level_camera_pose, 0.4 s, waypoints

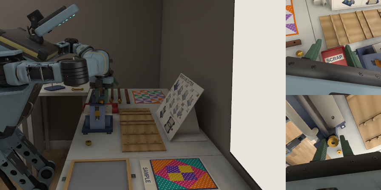R -201 383 1278, 0 100 0, 98 0 -21, 35. L -173 385 1641, 67 71 -23, -33 1 -94, 61. Base. Camera 554, 1 26 96, 100 -2 0
R450596569500600500598500479035 L457596660567571477467501406061 B500500500

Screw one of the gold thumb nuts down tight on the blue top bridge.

R450596569499600500576500564035
